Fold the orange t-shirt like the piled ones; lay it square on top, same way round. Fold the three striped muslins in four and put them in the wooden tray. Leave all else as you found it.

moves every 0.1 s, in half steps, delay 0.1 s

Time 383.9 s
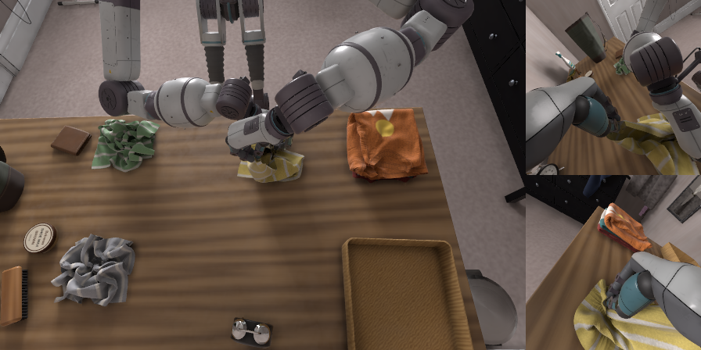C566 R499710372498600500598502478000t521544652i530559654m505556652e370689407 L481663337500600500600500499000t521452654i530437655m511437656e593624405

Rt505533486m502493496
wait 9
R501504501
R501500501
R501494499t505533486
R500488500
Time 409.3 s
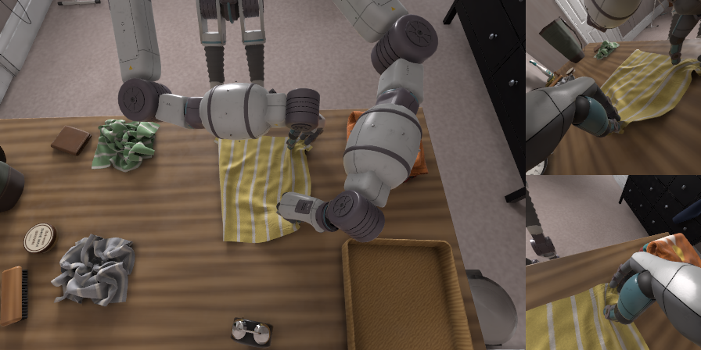C566 R516705370470595489574531560042t522527653i530589654m506589655e407662380 L509697305497600501594503465000t521452654i530437654m511437656e576636393

R497500486506508508500
R496508490504506507500e506486491
R496512493e498482487
R497512497501500501500e496480487
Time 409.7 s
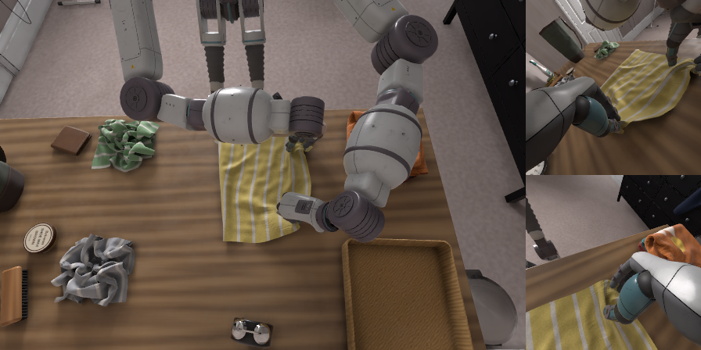C566 R515705368464593494575533558042t522527653i530590655m506589655e410659379 L509697305497600501594503465000t521452654i530437654m511437656e576636393

R496510499e493488493
R497508500
R497506500
hold
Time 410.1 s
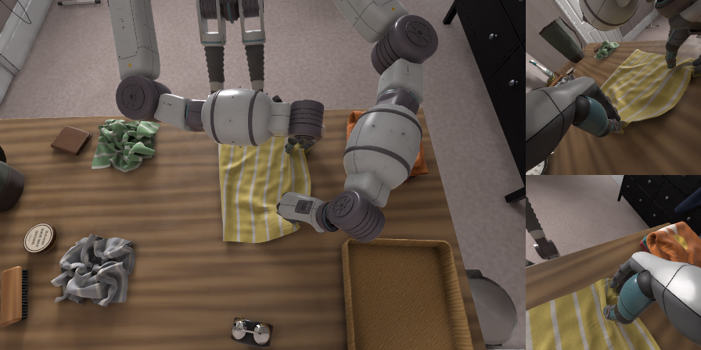C566 R515707368464593494575533558042t522527653i530590655m506588654e409657377 L509697305497600501594503465000t521452654i530437654m511437656e576636393

hold
Rm499502501
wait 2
R503502500
R506502503m500503501 L503502500
R510504507e508492497 L506502500
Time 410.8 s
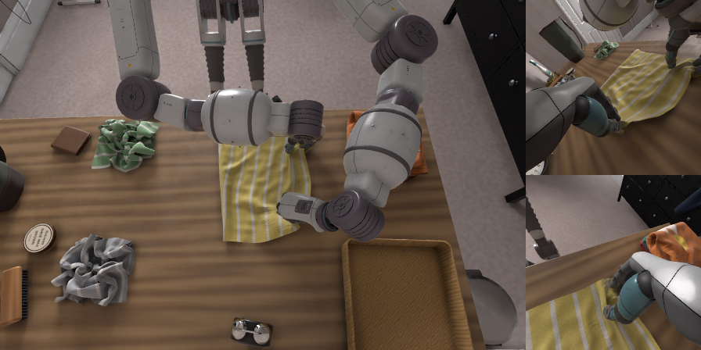C566 R515707368464593494575533558041t522527653i530590655m505588654e409657377 L509697305497600501594503465000t521452654i530437654m511437656e576636393

R513504510e508484491 L508504500
R514502511500498500500m500504501e511478489 L508502500
R516504512m500505501e513480490 L508504500
R517504514500498500500e514478491 L508502500
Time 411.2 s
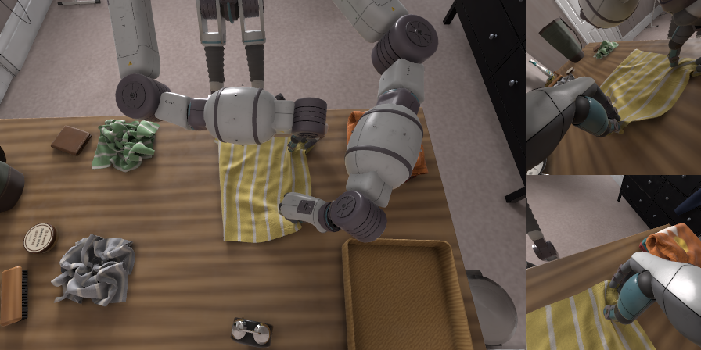C566 R517707370464593494574533558041t522527653i530590655m506588654e410654376 L510698305497600501594503465000t521452654i530437654m511437656e577636393

R519504512500498500500e514478491 L508504500
R517502514m500506502e515480493 L508504500
R516504515501498501500m500506502e515482493 L508504500
R513504515501496501500 L508502500
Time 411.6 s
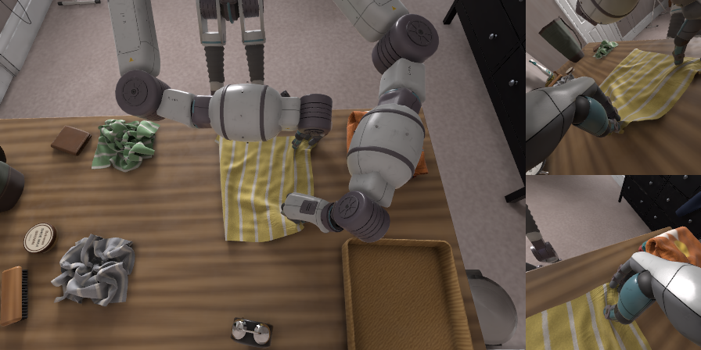C566 R521707372464593493574533559041t522527653i530589655m506588654e413650374 L512698305497600501594503465000t521452654i530437654m511437656e577636394

R513504515 L508502500
R513504518500496500500m500507503 L510502498
R512504520500496500500 L508504500
R509504520500496500500m500508503 L508504500
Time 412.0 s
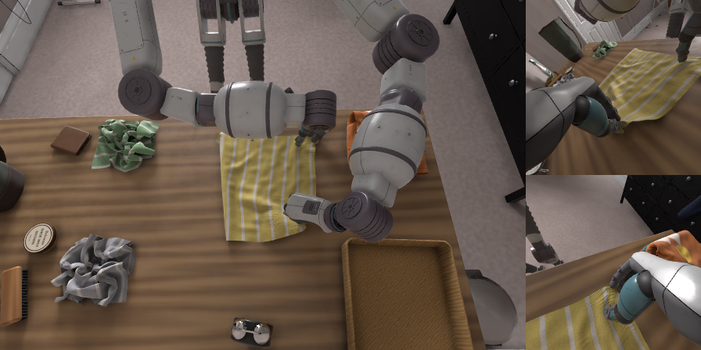C566 R523707375464593492572533561041t522527653i530589655m506588654e415649374 L513699305497600501594503465000t521452654i530437654m511437656e577636394

R506506520 L508502500
R504506515501498501500 L507502498
R503506511m500508502 L504502499
R502506507501498501500m500509502
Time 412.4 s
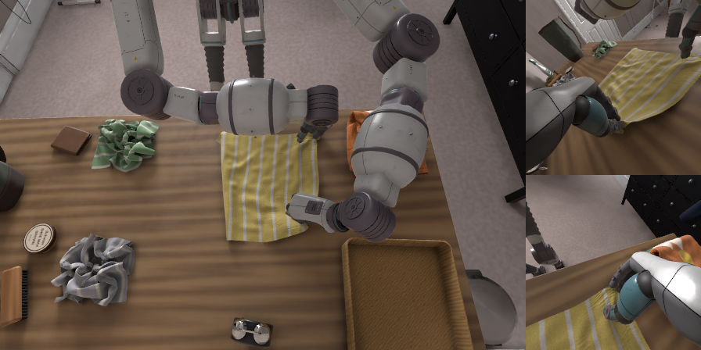C566 R524707378465593492572533562041t522527653i530589655m506588654e416649374 L515699305497600501594503465000t521452654i530437654m511437656e578637395

R500506503
hold
Rm500509503
hold
Rm500509503
R499506501499498499500m499510503 L501500501
R499504501499498496500 L501502501
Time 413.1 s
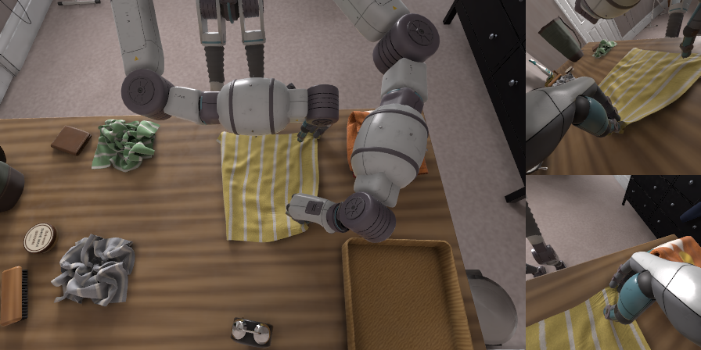C566 R525707379465593492571532562042t522527653i530589655m506588654e416649375 L515699305497600501594503465000t521452654i530437654m511437656e578637395

R500504500498496493500 L503502503
R499502499498496490500 L503502503501502501500
R499502499497494489500 L503502503
R499500499497494486500 L501504504
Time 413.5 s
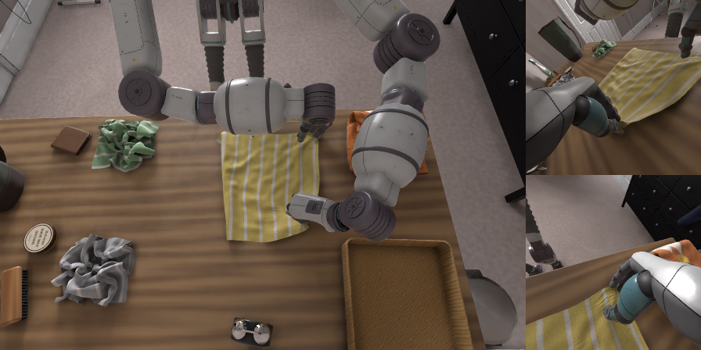C566 R525707379470595490572529563043t522527653i530589655m506591655e414650375 L515700306497600501594504465000t521452654i530437654m511437656e578637395

R499500499496494485500m500505501 L501504504500502500500
R497500497497494483500 L503504506
R500500497501494484500m501500500 L501502504
R500502494505494486500m500495499 L503504506
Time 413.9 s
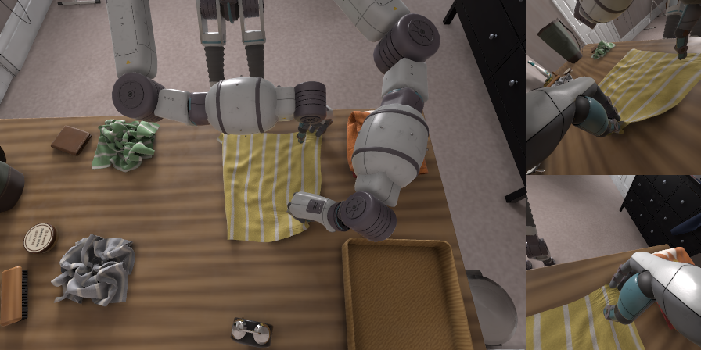C566 R525707378480597487572524565046t522527653i530589655m505597657e408653375 L515700307496600502593504464000t521452654i530437654m511437656e578637395

R503502491508496486500m500493498 L501502504500502500500
R503504491510496487500 L503504506
R503506491513496487500m500497499 L501502504
R501508493511496489500e489514509 L501504504501502499500
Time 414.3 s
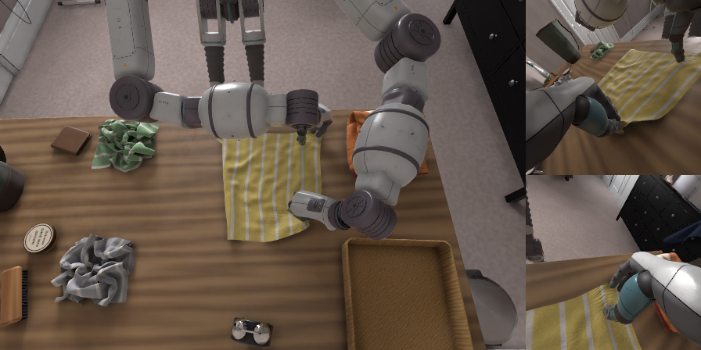C566 R525707377489599490572515568043t522527653i530589655m506591655e404657377 L516701307496600502593504463000t521452654i530437654m511437656e579637396

R498512493510498490500 L501504504
R499512496507500493500 L500502503500502500500
R499512499506500494500 L501502504
R501508499503500497500 L500500503
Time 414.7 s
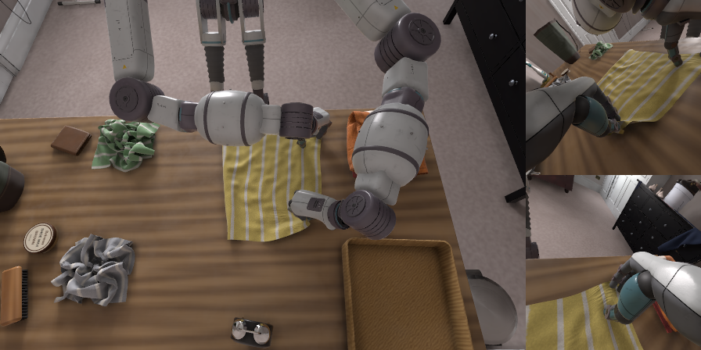C566 R526709376497600498571503570042t522527653i530589655m506589654e402660379 L516701308497600502593504462000t521452654i530437654m511437656e579637396

hold
L500502500
hold
hold
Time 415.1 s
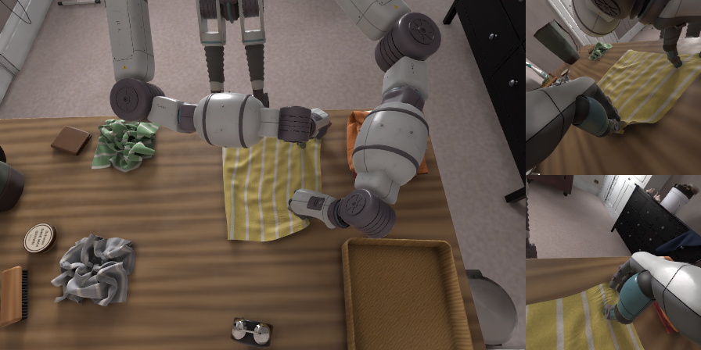C566 R526709376499600499571501571041t522527653i530589655m506589654e402661379 L516701309497600502592504462000t521452654i530437654m511437656e579637397

Ri499501500
hold
hold
R500508500
Rm500501501
Ri500502500
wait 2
Rt500503500i500498500m500497500
R499508499500500500500t500505500i500497500m500495500
Ri500497500
